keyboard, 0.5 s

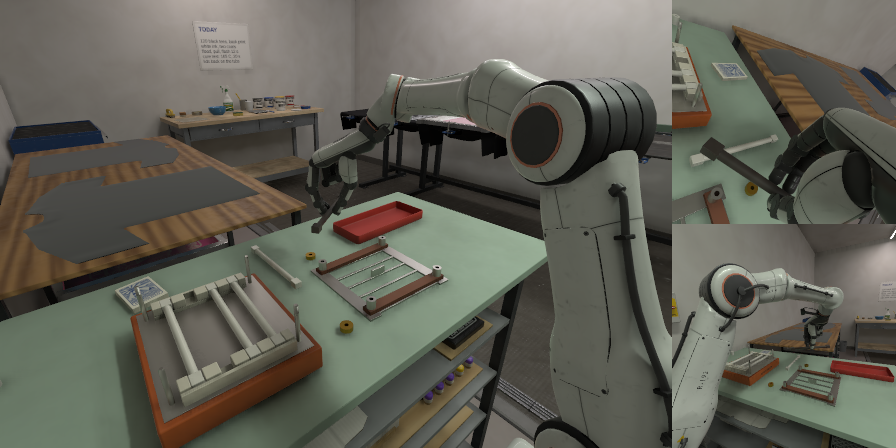R -19 314 775, -7 100 1, -96 -7 28, 8, tips 22 53 175, 33 82 177, 9 82 177, -15 61 79, -31 60 72. Base. Camera 468, -1 42 91, 100 2 0

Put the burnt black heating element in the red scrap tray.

> d65 w98 e16 x8
